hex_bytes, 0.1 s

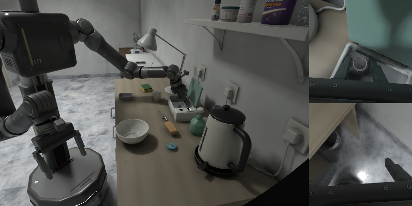R -276 441 430, 28 94 -19, -54 0 -84, 110. L 190 481 1021, 39 90 20, 45 0 -89, 43. Camera 528, 1 45 89, 100 -2 0

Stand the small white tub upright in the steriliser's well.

80080080080080080000080B7B872E8077E77AB9BC
